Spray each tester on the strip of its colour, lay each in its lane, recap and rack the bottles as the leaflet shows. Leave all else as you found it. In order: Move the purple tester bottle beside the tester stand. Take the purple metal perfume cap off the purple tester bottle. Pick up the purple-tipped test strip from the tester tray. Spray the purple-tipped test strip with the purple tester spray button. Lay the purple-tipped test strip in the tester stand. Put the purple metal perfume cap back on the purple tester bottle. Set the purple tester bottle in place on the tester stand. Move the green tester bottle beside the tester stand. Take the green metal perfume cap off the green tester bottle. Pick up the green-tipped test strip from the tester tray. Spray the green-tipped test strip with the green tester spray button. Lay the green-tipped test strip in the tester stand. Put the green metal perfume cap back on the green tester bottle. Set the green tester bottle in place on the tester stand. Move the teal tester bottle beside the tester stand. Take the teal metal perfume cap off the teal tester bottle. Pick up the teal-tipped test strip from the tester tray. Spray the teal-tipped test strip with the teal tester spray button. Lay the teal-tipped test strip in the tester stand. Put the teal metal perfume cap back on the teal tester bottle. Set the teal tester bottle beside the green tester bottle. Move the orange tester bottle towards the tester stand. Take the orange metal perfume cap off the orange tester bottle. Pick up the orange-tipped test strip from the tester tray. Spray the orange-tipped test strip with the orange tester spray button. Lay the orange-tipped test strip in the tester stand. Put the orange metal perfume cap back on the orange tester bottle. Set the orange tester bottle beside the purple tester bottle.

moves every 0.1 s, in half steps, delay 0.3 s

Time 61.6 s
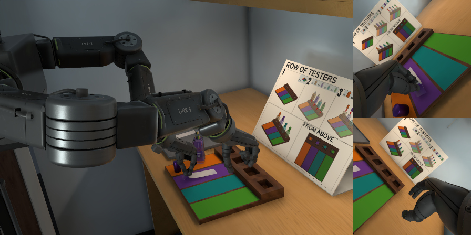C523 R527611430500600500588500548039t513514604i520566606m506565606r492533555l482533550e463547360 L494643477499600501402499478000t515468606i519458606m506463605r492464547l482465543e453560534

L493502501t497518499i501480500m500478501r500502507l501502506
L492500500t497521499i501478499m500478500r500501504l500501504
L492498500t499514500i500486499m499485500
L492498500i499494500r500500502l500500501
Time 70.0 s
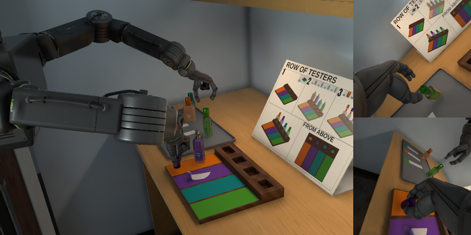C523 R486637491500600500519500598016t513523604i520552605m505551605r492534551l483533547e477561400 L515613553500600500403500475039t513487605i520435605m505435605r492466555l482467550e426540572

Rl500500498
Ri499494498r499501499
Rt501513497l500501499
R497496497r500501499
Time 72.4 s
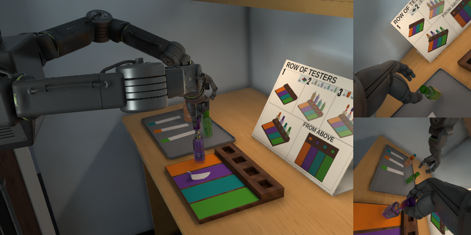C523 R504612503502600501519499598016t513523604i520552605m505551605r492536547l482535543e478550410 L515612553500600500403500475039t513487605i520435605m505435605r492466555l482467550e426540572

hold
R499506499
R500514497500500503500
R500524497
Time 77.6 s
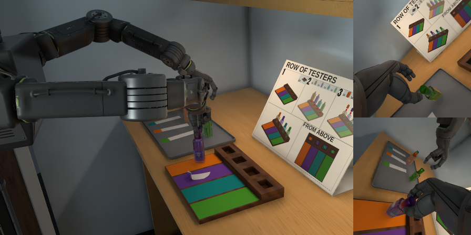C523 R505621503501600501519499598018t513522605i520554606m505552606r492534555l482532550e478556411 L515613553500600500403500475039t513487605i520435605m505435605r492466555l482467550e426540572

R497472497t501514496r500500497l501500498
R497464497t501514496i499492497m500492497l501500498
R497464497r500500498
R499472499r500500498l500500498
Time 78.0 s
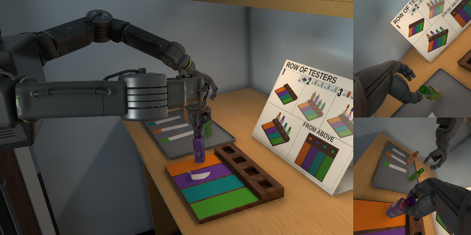C523 R505620503501600501519499598016t513525604i520554605m505553605r492533553l482532548e478555411 L515613553500600500403500475039t513487605i520435605m505435605r492466555l482467550e426540572

R499482499i499493498r500500498
hold
Rr500500498l500501498
hold
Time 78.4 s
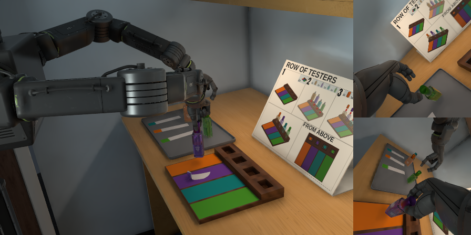C523 R505615503501600501519499598016t513524604i520554605m505552605r492533551l483533546e478552410 L515613553500600500403500475039t513487605i520435605m505435605r492466555l482467550e426540572

hold
R502496496500506500500r499501499l500501499
R507496493500514500500
R517494489500526500500e500478500
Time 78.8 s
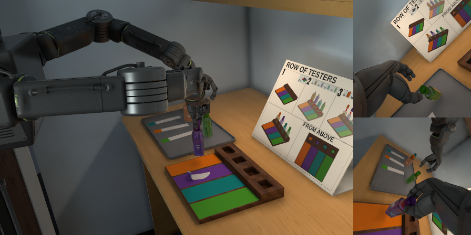C523 R505614503501600501519499598016t513525604i520554605m505552605r492533549l482534544e478552410 L515613553500600500403500475039t513487605i520435605m505435605r492466555l482467550e426540572

R527494486500534500500
R538494482501542499500r500501499l500501499
R543494479501544499500
R548492478500546497500
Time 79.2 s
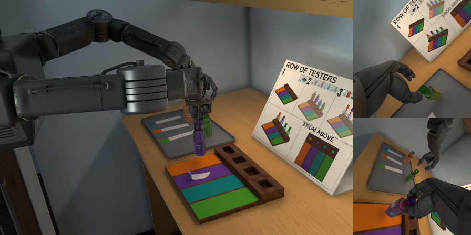C523 R507614502501600501528499596016t513525604i520554605m505552605r491534548l482534543e478549410 L515613553500600500403500475039t513487605i520435605m505435605r492466555l482467550e426540572

R549492476499546499500
R548490478499546499500
R549490476500546500500e499490514
R550490478501546499500
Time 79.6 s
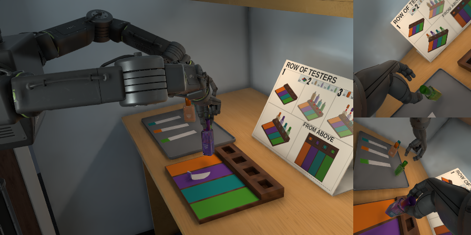C523 R514613499502600501552498585016t513525604i520554605m505552605r492535547l482535542e478547410 L515613553500600500403500475039t513487605i520435605m505435605r492466555l482467550e426540572

R550492478501546499500
R548492478500546497500
R548492478499546499500
R542494480499546499500
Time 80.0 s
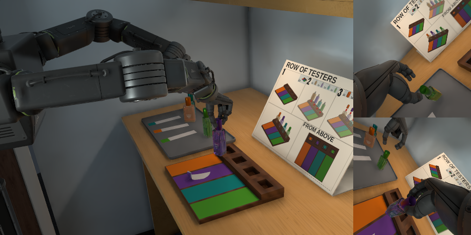C523 R523612495502600501573498568016t513525604i520554605m505552605r492535547l482535542e478545412 L515613553500600500403500475039t513487605i520435605m505435605r492466555l482467550e426540572

R536498483499542499500
R523508487499532499500
R513514491500522500500
R506514495500512500500
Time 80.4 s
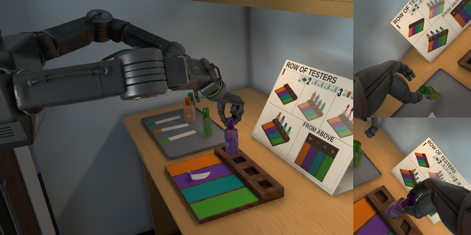C523 R532611492502600500589498546016t513525604i520554605m505552605r492535547l482535542e478546416 L515613553500600500403500475039t513487605i520435605m505435605r492466555l482467550e426540572

hold
hold
R497498497
hold
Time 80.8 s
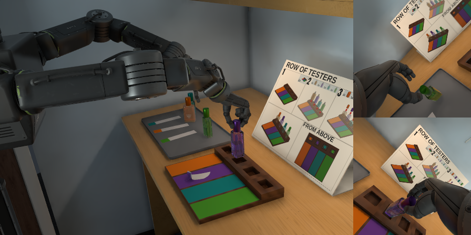C523 R534613491502600499594499534016t513525604i520554605m505552605r492535547l482535542e478548418 L515613553500600500403500475039t513487605i520435605m505435605r492466555l482467550e426540572

Rt502514496r500501500
hold
hold
hold
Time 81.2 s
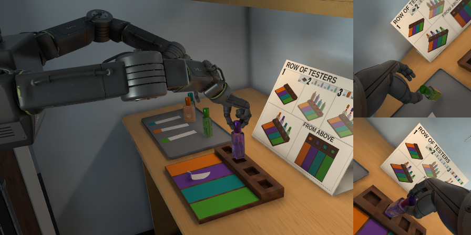C523 R535613491502600499594499534016t513525604i520554605m505552605r492535547l482535542e478548418 L515613553500600500403500475039t513487605i520435605m505435605r492466555l482467550e426540572

hold
R499504496 Le503508497
R497510494
R497518494
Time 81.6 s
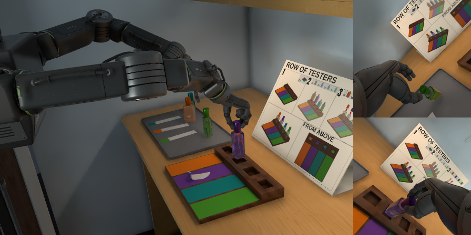C523 R535613491502600499594499534016t514524604i520554605m505552605r492536547l482535542e478548418 L515613553500600500403500475039t513487605i520435605m505435605r492466555l482467550e426540572

R499520496
R497526497
R497528497
R497524497
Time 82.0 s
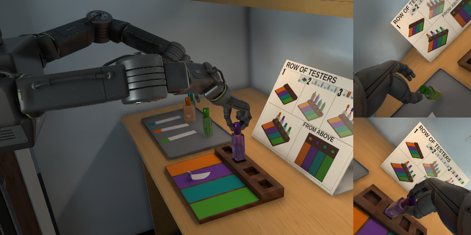C523 R535616491502600499594499534016t514524604i520554605m505552605r492536547l482535542e478550418 L515613553500600500403500475039t513487605i520435605m505435605r492466555l482467550e426540572

R497518497
hold
hold
hold
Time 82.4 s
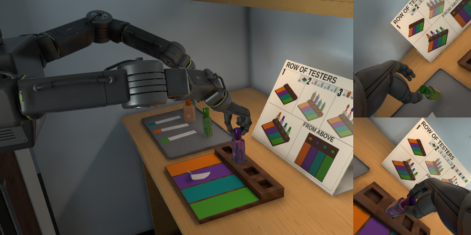C523 R535620491502600499594499534016t514524604i520554605m505552605r492536547l482535542e478553419 L515613553500600500403500475039t513487605i520435605m505435605r492466555l482467550e426540572

Rt501507498i499497499m500497498 L496508496
R499500499t500499500i500499500m500499500 L496522496
Ri500501500m500501500 L495542494
Rt500499500i500502500m500502500 L496556496
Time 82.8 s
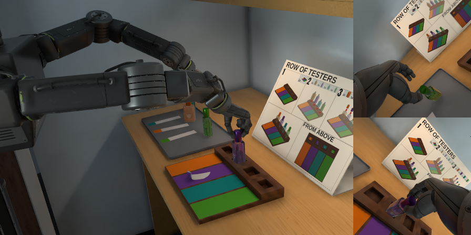C523 R535621491502600499594498534016t514524604i520554605m505552605r492536547l482535542e477553419 L515613553500600500403500475039t513487605i520435605m505435605r492466555l482467550e426540572

R497500497t500499500i500503500m500503500 L497556497
Rt500498500i500503500m500503500 L499544499t500496500i500502500m500503500
Rt500492500i500508500m500510500r500500502l500499503 L499526499t500494500i500505500m500505500
Rt500491500i500508500m500510500r500499503l500499502 L497512497m500505500
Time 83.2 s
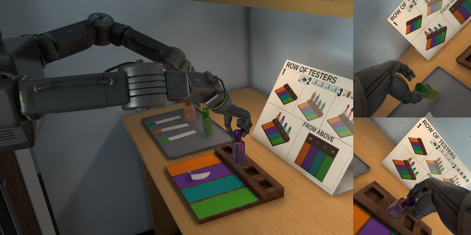C523 R535621491502600499594499534020t514522604i520556605m505554605r492536547l482535542e477553419 L514620552500600500403500475039t513487605i520435605m505435605r492466555l482467550e428545571

Rt499494500r500498506l501498504 Lt500494500i500505500m500505500
Rl500499502 Lt500495500i500505500m500505500
Rr500500503l501498503 Lt500494500m500505500
Rr500500502 Lt500495500i500505500m500505500
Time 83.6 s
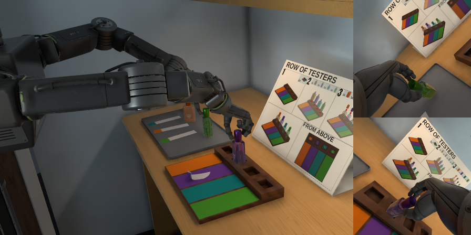C523 R535621491502600499594499534036t513515604i520564605m506563605r492535549l482534545e477553419 L514625553500600500403500475029t513481605i520439605m505439605r492466555l482467550e428547571

Rr500500502l501499502 Lt500494500i500505500m500505500
Lt500499499i500505500m500500499
Rr500500501l500500501 Lt500497499i500501500m500502499
Lt500491497i500502499m500504498
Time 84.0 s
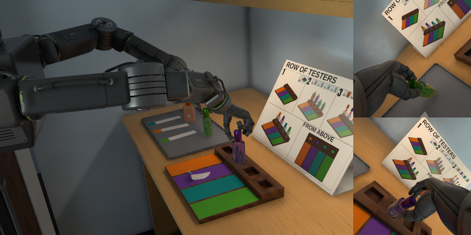C523 R535621491502600499594499534039t513514604i521565605m506565605r492534554l482532548e477553419 L514625553500600500403500475019t513476605i520445605m505445606r492466555l482467550e428547571

R497490497 L497488497t501485496i499504498m500507498r500500498l500500498
R497476497l500501501 L497478497
R497456497 L497460497t501488497i499505499r500500497
R497442497i499500500 L497450497l501500498
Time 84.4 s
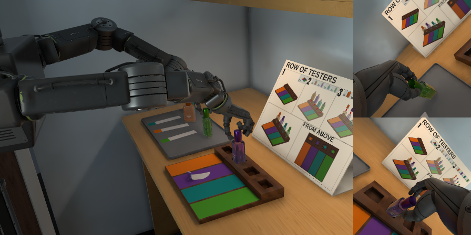C523 R535621491502600499594499534039t513514604i521565605m506565605r492534555l482532549e477553419 L514625553500600500403500475017t513475605i520446605m505445605r492466555l482467550e428547571

R497444497 L497454497t501488496i499506498m500508497r500500498e497476500
R497456497 L499468499t501486496i499507498r500500498l500500498
R497474497e500486503 L500484497t501484495m500509497r500500498l500500498
Re498488504 Li499507498r500500498
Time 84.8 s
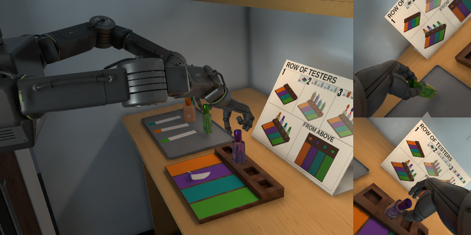C523 R535614491502600499594498534039t513514604i520565605m506565605r492534555l482533550e478549417 L514619553500600500403500475017t513474605i520446605m505445606r492466552l483467547e427543572

Lr500500498l500499498
Lr500499498
hold
hold
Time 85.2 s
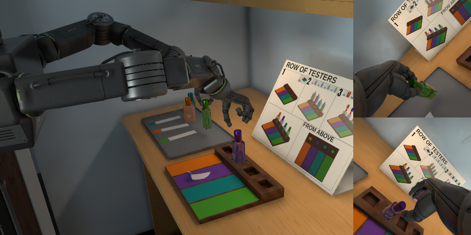C523 R535610491502600499594498534039t513514604i520565605m506565605r492534555l482533550e478546417 L514616553500600500403500475016t513474605i520447605m505445606r492467550l482467545e427542572

hold
R498500491506498503500t500494500i500506500m500506500 L497486497m499509496r500499499l500499499
R495502486513498505500t500493500i500507500m500507500 L497476494500502500500
R494504473522494512500 L498472483500510500500
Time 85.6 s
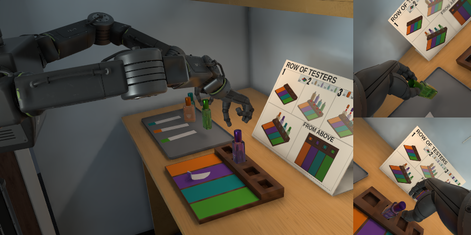C523 R535610491502600499594498534039t513514604i520565605m506565605r492534555l482533550e478546417 L514616553500600500403500475016t513474605i520447605m505445606r492466548l482466544e427542572

R492504461531492515500m500502500 L497480467500518500500
R488506449537492520500t500499500 L498488445501530499500r499499499
R487508441540492520500 L499494425501538499500
R484510439542490521500 L499496408501544499500e523494481
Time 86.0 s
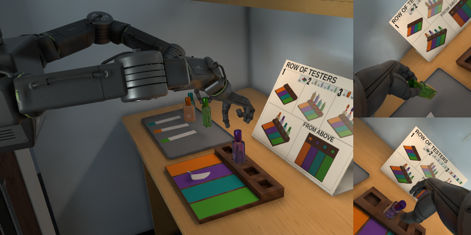C523 R534611489498600507593500536052t512507604i520572605m506572605r492534555l482533550e479548410 L514613551500600500403500478016t513474605i520447605m505445605r492465547l482465543e426541572

R484510439542490521500 L500498400500546500500e531494474
R483510437542490521500 L500498394500548500500e537494469
R484510436542492521500 L500498391500548500500
R486510437542492521500 L500498391500546500500
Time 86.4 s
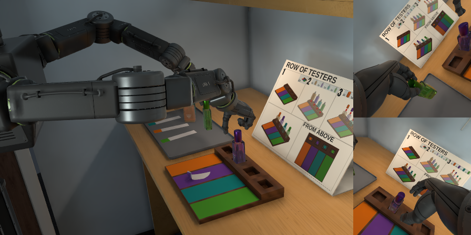C523 R532612480485595529591502541052t512507604i520572605m506572605r492534555l482533550e477554393 L515612539500600501400500500016t513474605i520447605m504446605r491464547l482465543e429540570

R486512437542492521500 L499498392500546500500
R484512439542490521500 L499498392499546499500e543504458
R483512440542490521500 L499498392500546497500
R484512441542490521500 L499498392500546497500
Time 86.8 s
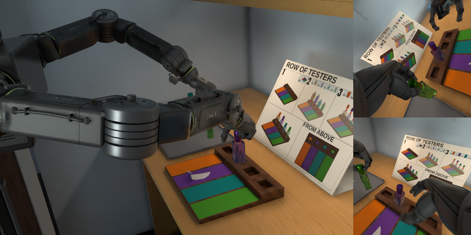C523 R529614470472583549589503546052t512507604i520572605m506572605r492534555l482533550e472563380 L515612521500600501404500527016t513474605i520447605m504446605r491464547l482465543e435540564

R485514446540490520500 L499498392500546500500
R488520454539492519500 L500498394500546500500
R489530464533492515500 L500498394500546500500
R491550478522494512500 L499498395499546499500e539530442
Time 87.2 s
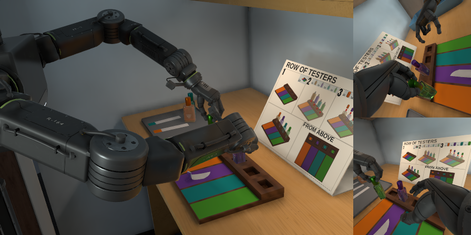C523 R526615461459565564586502552052t512507604i520572605m506572605r492534555l482533550e466575374 L516612502502600501415501552016t513474605i520447605m504446605r491464547l482465543e442541557

R493564490512496508500 L499498395499546499500e538532438
R494558497 L498500401499546499500e535538438
R496538501 L497506411501544499500e532540435
R494520505 L496524430501538499500
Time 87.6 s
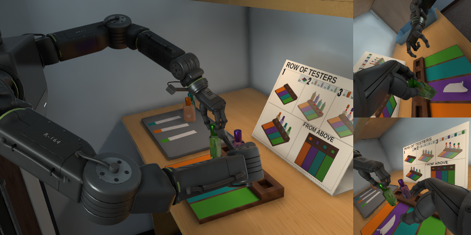C523 R525621455451549573583500556052t512507604i520572605m506572605r492534555l482533550e463585377 L516612484502600501432500573016t513474605i520447605m504446605r491464547l482465543e449545547

R488512514 L496540449500530497500
R481516523 L497548473499518499500
R473520536 L498542489499510499500
R467524544e497516511 L497530497
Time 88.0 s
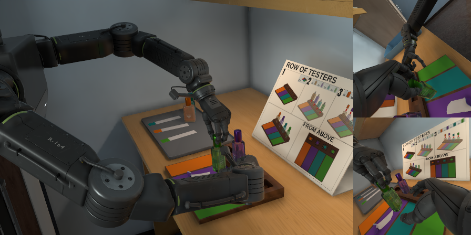C523 R524628455451547573583500556052t512507604i520572605m506572605r492534555l482533550e462587380 L516615470502600501452500588016t513474605i520447605m504446605r491464547l482465543e453552537

R467526547e497516511 L497516500
R472522540e498514513 L496506501
R479514527e498512513
R487506515e500506508
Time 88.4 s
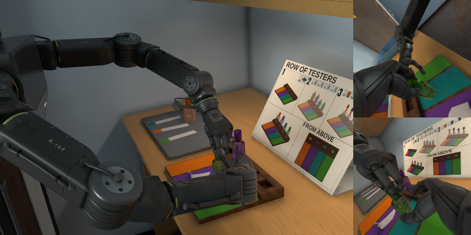C523 R520632461451547573583500556052t512507604i520572605m506572605r492534555l482533550e461590380 L516622467503600501458501591016t513474605i520447605m504446605r491464547l482465543e453558535

hold
hold
hold
hold
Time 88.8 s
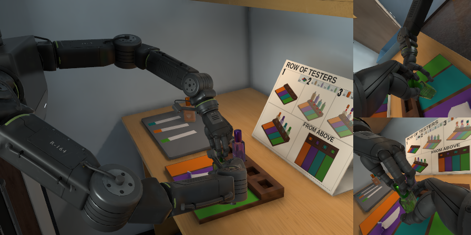C523 R517634465451547573583500556052t512507604i520572605m506572605r492534555l482533550e461591381 L516622467503600501458501591016t513474605i520447605m504446605r491464547l482465543e453558535

hold
R497498503
hold
hold
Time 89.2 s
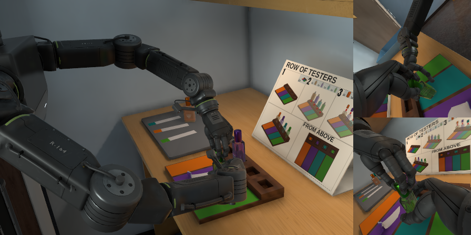C523 R517634465451547573583500556052t512507604i520572605m506572605r492534555l482533550e461591381 L516622467503600501458501591016t513474605i520447605m504446605r491464547l482465543e453558535

R498500504t500505500i500495500m500495500 Lt500480493i499510497m500510496
R501500504 Lt501479493m500511496
Rt500505500i500495500m500495500 Lt501479492
Rt500504500i500495500m500495500
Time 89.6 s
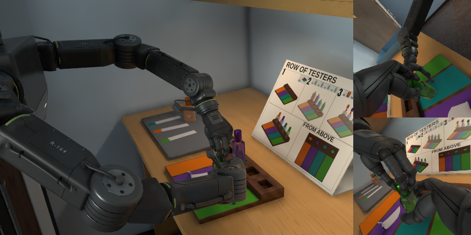C523 R517634466451547573583500556052t512507604i520572605m506571605r492534555l482533550e461591381 L516622467503600501458501591016t513474605i520447605m504446605r491464547l482465543e453558535

R497498503t500504500i500495500m500495500
Rt500504500i500495500m500495500
Rt500504500i500496500m500495500
Rt500504500i500496500m500495500
